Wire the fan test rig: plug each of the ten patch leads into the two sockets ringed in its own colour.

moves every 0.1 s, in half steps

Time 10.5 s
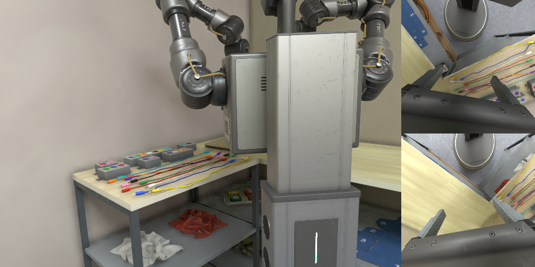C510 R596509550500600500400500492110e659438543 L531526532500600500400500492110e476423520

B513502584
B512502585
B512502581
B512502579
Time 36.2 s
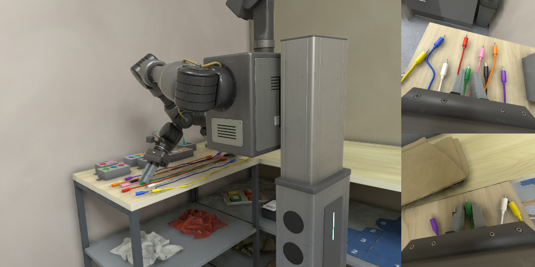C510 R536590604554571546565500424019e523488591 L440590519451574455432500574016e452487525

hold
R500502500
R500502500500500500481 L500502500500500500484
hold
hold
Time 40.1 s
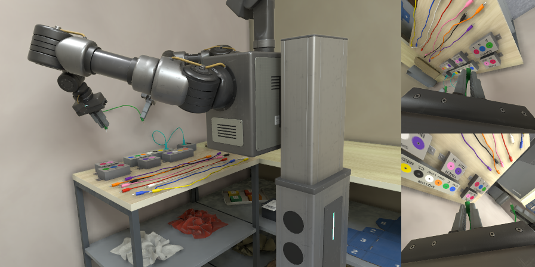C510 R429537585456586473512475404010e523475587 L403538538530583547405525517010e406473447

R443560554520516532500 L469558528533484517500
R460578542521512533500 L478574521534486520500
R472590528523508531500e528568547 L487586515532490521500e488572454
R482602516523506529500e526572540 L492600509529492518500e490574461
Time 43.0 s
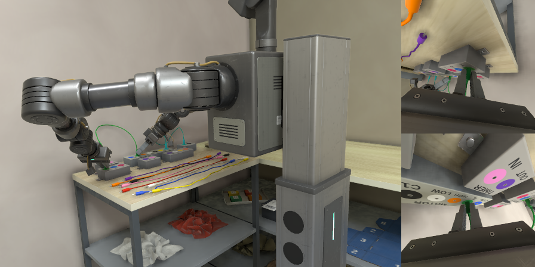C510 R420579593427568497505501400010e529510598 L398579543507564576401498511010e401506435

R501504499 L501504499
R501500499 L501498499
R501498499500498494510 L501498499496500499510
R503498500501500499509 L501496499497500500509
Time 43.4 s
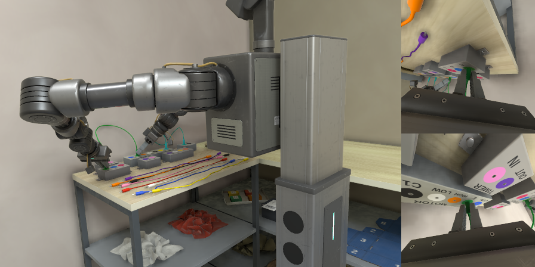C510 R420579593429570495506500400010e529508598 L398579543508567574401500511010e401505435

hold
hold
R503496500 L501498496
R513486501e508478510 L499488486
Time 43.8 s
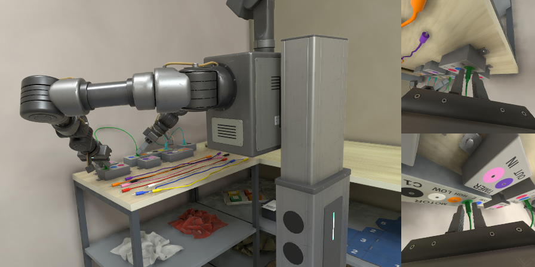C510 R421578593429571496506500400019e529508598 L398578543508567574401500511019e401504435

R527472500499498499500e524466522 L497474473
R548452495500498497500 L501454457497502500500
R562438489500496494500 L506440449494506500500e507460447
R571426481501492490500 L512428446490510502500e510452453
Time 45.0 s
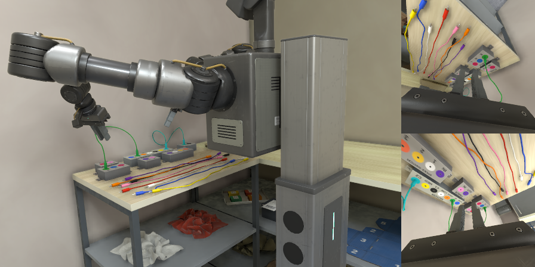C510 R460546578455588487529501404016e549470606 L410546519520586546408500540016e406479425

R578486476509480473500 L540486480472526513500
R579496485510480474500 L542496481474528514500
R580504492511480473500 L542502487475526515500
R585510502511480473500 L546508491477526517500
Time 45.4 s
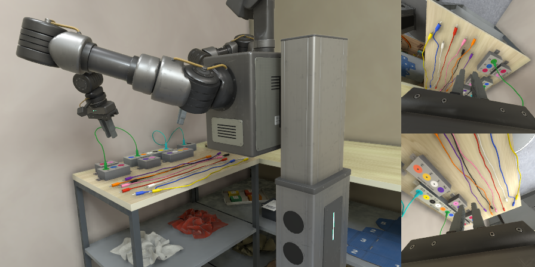C510 R476544575473596489542501409016e551462603 L418544515518595527417500556016e407470435

R587514509513480474500 L548514492475526518500
R591518518513480474500e515474492 L551520495475526518500
R595524524513480474500 L552522496477526520500
R595526527514480475500 L555526496480526519500
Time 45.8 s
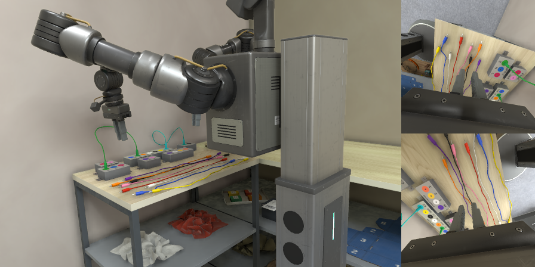C510 R494548578491599495554500416016e555457602 L428548514508599509429500570016e410463449

R598530526517480475500 L559530494480524522500e527472592
R599534528519482476500 L562534491481524524500e533474600
R600538526519482476500 L565538488481524524500e541478607
R601542519519482476500 L569542484483522525500e548490617
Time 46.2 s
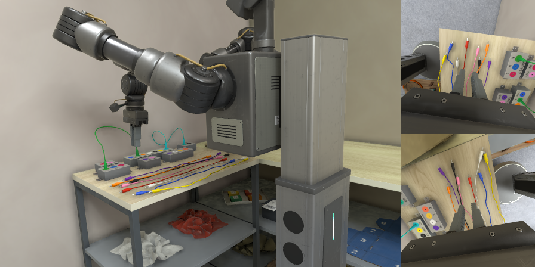C510 R511553583505600505563501422016e557456603 L438553513495600497440500580016e416458469

R600548509520484475500 L570548480481520526500
R595554497522486476500 L571554470483520528500
R588560483523488478500 L570560461483518528500e601512654
R577568472522490479500 L566568454484514526500e616530654
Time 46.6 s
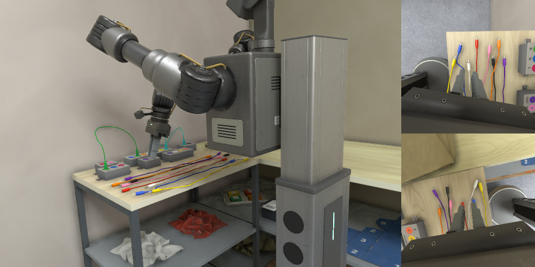C510 R530563584520596520571500430016e550460602 L452563508475596487452500588016e431460497

R562572467520492481500 L557572455487508523500e617558642
R543572471516496485500 L542572465491506519500
R522564479512498490500 L524564479494504513500
R508540491 L509540490496502507500
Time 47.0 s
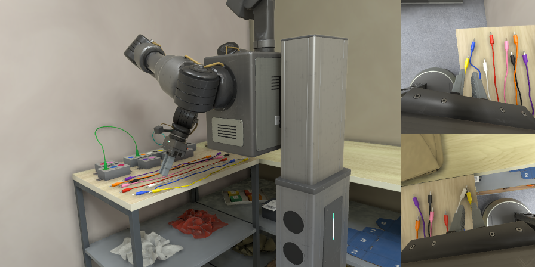C510 R542579578530589534575501433016e532474595 L462579500459589481458500591016e450473521

R501514496503500497500
hold
hold
L500500500
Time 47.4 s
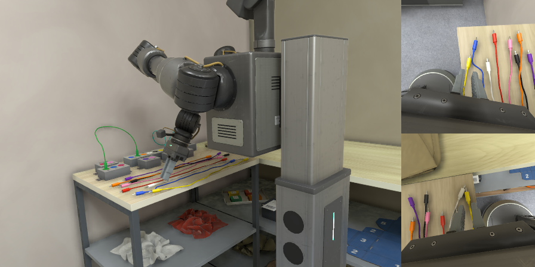C510 R542581577531588536575500433016e529477594 L463581499457588480458500591016e452476522

R503502506504500496500e487494485 L494502497497500506500
R513506515511500488500e466494461 L483506492494500516500
R522512520519500482500e448512444 L475512486488500525500
R525520523526500478500 L471520482486498530500
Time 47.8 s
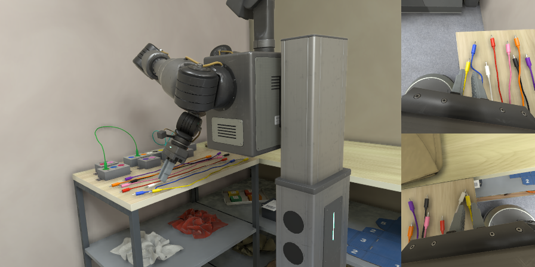C510 R544582580537583541575500433016e524477588 L460582498450583477458500591016e456479526

R521528519526500478500 L474526484486500530500
R513532515519500482500 L483530492488500525500
R507530507512500490500 L493526496492500517500
R504524501 L498516496
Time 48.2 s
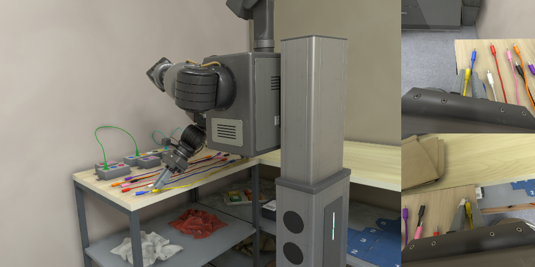C510 R547588583547572552574500433016e515488581 L456587496436571470458500591016e466491532

R501516499501500499484 L504508493
L505502491
R500502500500500500500 L504504493
L503510497
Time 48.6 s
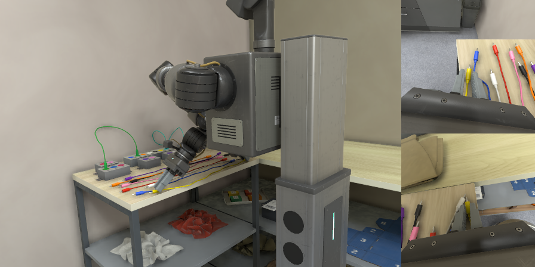C510 R547590583547571553574500433011e514491580 L457588494436570470458500591016e467494533

L501512499
L500506500
L500502500500500500484
hold
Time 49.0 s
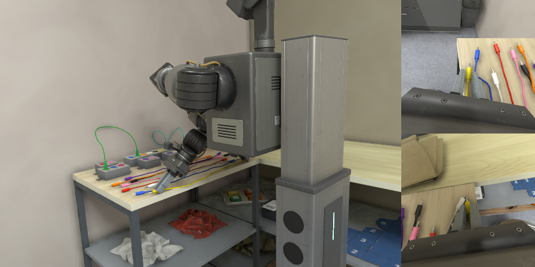C510 R548590583547571553574500433010e514491580 L457590494435570470458500591016e467495533

hold
hold
hold
hold
R492486503495500506500 L495488512503500494500
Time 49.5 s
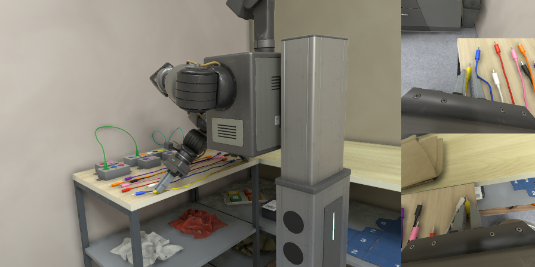C510 R548590583547571553574500433010e514491580 L457590494436570470458500591010e467495533

R480470507488500510500 L493470523505500488500
R468446514481502515500 L489448536508498483500
R460434515476504521500 L489434544509498478500
R454424518473506524500 L491424554512496475500
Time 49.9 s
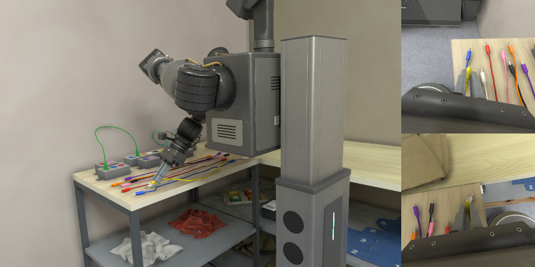C510 R542581585541580543574500432010e525475588 L455581501444578473457500590010e458480526

R448422518469508526500e616392554 L494422560511494473500
R448424518469510526500e620408549 L497426565511490470500
R446424518469512526500 L498428568511488470500
R447430517470514524500 L502430569513488468500e452434419
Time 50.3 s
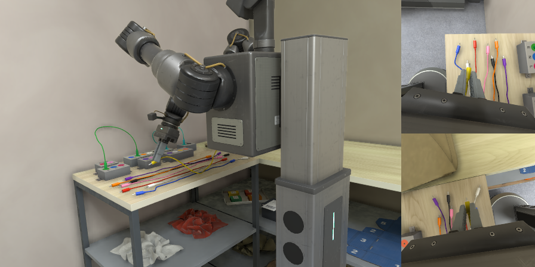C510 R532565589527593523569497428010e548457599 L454566513462589476452503588010e444460510

R448434515470516524500 L506434570513486468500e463450428
R450438514470518524500 L511436575511484467500
R450442514471520523500 L514442577511480467500
R448446512473520521500 L517446580511480467500
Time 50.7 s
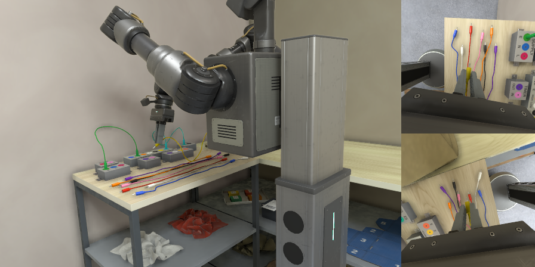C510 R521552592513599500561492421010e565452604 L456553528485597481444508582010e437452497

R450450511474522520500 L519448580511478467500
R449454508475522518500 L522452580511476467500
R451458507475524518500 L527456584513476468500
R451462507475522515500 L528462585511476470500
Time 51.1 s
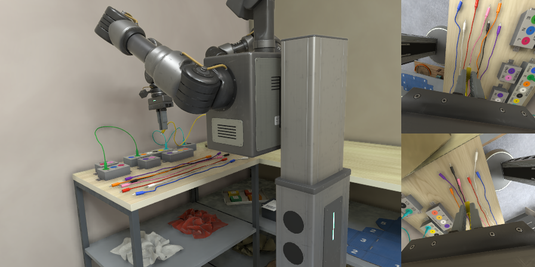C510 R511543593499598482550485414010e573454608 L461543544511599488434516573010e434454495

R451466507477522514500 L530466586508474470500e501520520
R449470505476522511500 L531470591508472470500e504524525
R446474505479522511500 L527474592508472470500
R445480507481520509500 L520478597509470473500
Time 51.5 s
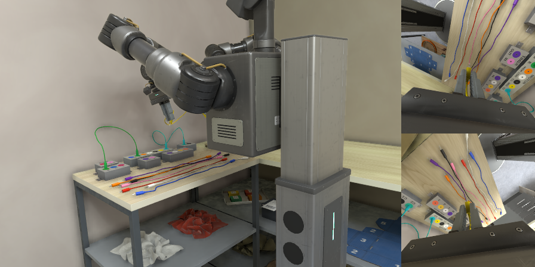C510 R501536595487594468538475411010e574458610 L467536562532595498426527561010e435458500

R442482510483522509500 L512480603510468474500
R439486517486524509500e482518505 L495486609513466480500
R439490526491524510500 L478490610513466485500
R438496533496524513500 L457496610517464491500
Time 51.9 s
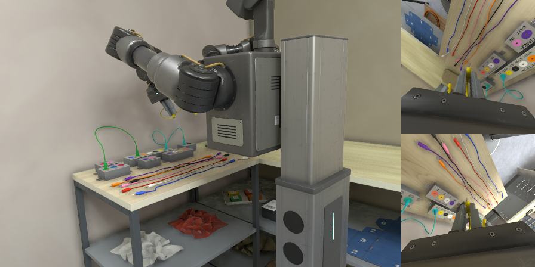C510 R489533598475589462525468409010e570461611 L466533584545589513418535546010e438466508

R440504540501526517500 L444504606520464496500
R442514540505524521500 L435514601524464503500
R448524539511524524500 L434526591526468507500
R455540535517520526500 L439542577529472513500
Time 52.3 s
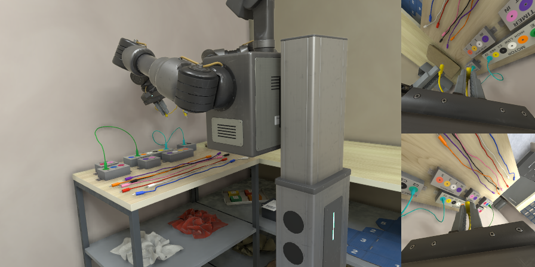C510 R478536606459586469514473405010e570468614 L455535603539585536409529530010e440475514

R463556529520518529500e525548523 L445556564532476515500
R473576521521514530500e528558526 L458574549533480520500e451558474
R479592514523510531500e530572527 L469592537535486521500e449568473
R486604509521506530500e524584524 L484604523532490521500e455578475
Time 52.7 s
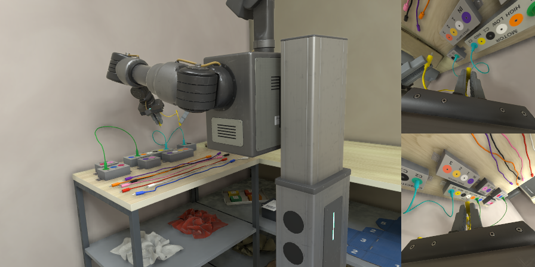C510 R471550611440579486508489401010e574479619 L446549614523578558403513522010e432486511

R493610505520504526500 L491610513526494519500e467586480
R499600501514504518500 L497600506518496513500e480572487
R500582497508502510500 L499582501512498508500
R501558499504500504500 L500556497
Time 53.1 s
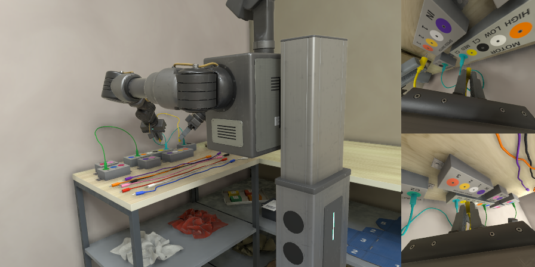C510 R470570611430571495506499400010e576495622 L445569616514571569402501520010e428501509

R501536499 L500534497
R501522499 L501522499
R501514499 L501514499
R501510501 L500510500
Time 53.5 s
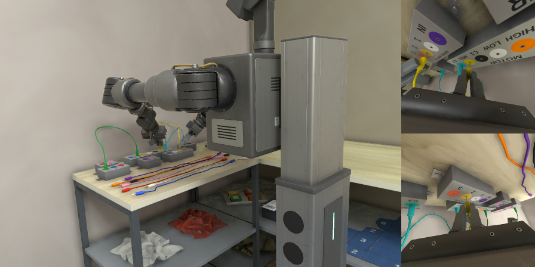C510 R470575611429571496506500400010e576499622 L445575616514571569402500520010e428505509

R500508500 L500508500
R500508500 L500510500
R500510500 L500510500
R500510500 L500508500
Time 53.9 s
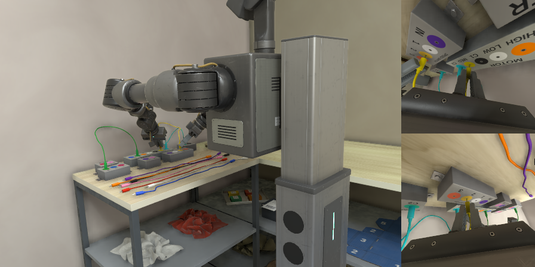C510 R470576611429570496506500400010e576501622 L445576616514571570402500520010e428507509

hold
hold
R500514500 L500514500
R500520500 L500520500
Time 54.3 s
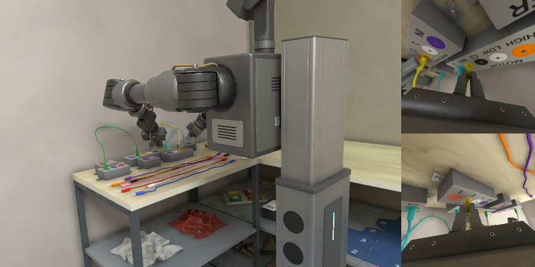C510 R470577611429570496506500400010e576501622 L445576616514571570402500520010e428507509

R500526500 L500526500
R500532500 L500530500
R500538500 L500536500
R500536500 L500536500
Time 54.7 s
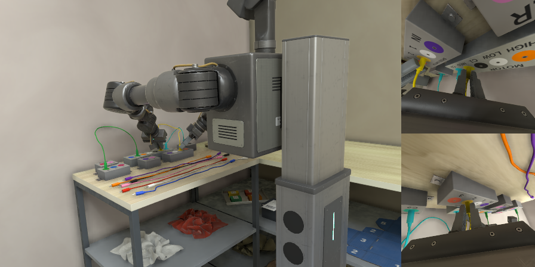C510 R470579611428569496506501400010e576503622 L445578616514569571402499519010e428509509

R500538500 L500536500
hold
hold
R501520499e486488498 L500518500
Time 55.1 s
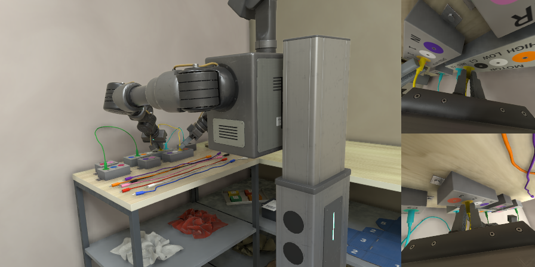C510 R470579611427568497506501400010e576504622 L445578616513568572402499519010e428510508

R501504499 L500504500
R501500499 L500498500
R501498499500498494510 L500498500496500502510
R501498499500500497509 L501496499499500501509
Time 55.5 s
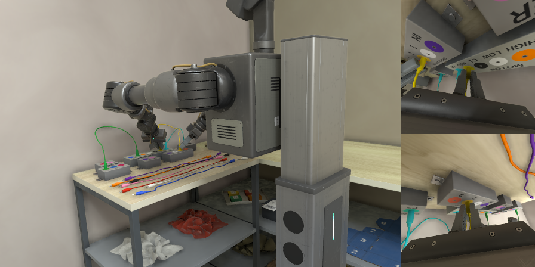C510 R470579611429570496506500400010e575502622 L445578616514571570402500520014e428509509

hold
hold
R503496500 L500498497
R514486499 L497488486
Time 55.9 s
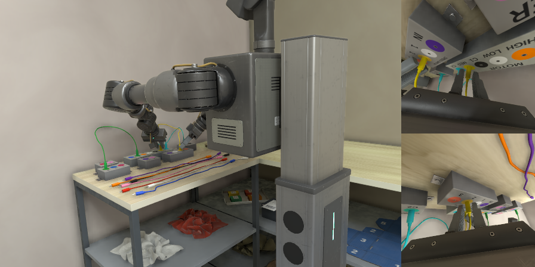C510 R470578611429571496506500400019e575501622 L445578616514571569402500520019e428508509

R530470500 L496470472e476468478
R545450498500496497500 L501450452497502500500
R554434495500492494500 L507434436493504502500
R560424490501490490500 L513426423490506502500
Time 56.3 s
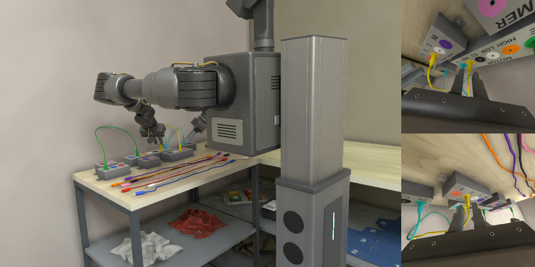C510 R478570611431572494509500400019e583494623 L445569608514572568402500521019e422499502

R560422487502486486500 L522422420486508503500
R559424483503482481500e532422489 L530424416480510504500e487412461
R556428480503478479500e520420483 L538428416479512505500e497410470
R554434476504476474500 L544434413475514507500
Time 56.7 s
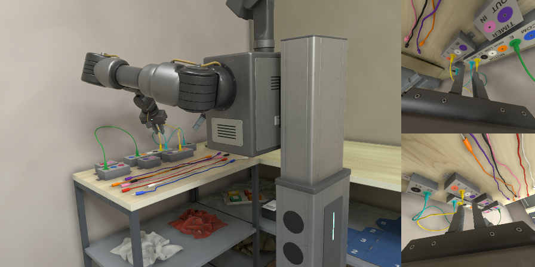C510 R490554608440579488520500402019e591480621 L450554591516579559404499527019e418483494

R550442475507474471500 L545444411472516507500
R547456475508472470500 L541456416471516508500
R543468477510472471500 L533470419469516510500
R539482481510472471500 L523482424471516511500e525444499
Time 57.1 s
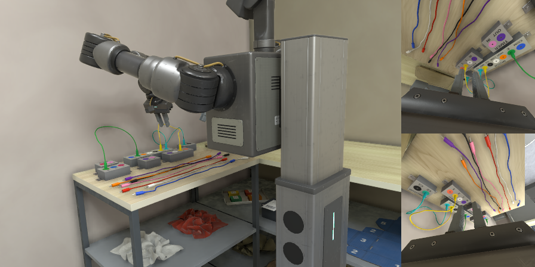C510 R499545603459590484537500407019e589467617 L458545574516590542407499537019e421470491

R535488486513472471500 L516488426471516511500
R533496490514472472500 L505496429471516511500
R529500494516472474500 L493500434471516514500
R527506500516472474500e450460471 L479506437472516515500
